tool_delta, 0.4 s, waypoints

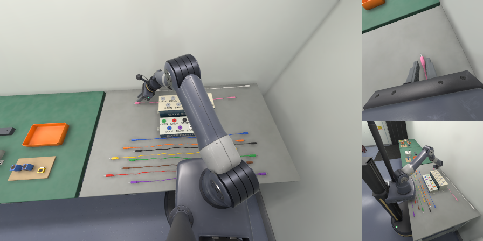R -266 691 555, -70 72 -5, -7 -1 100, 20. Base. Camera 740, 0 87 50, 100 0 0

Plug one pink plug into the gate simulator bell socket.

R488497533500500500500
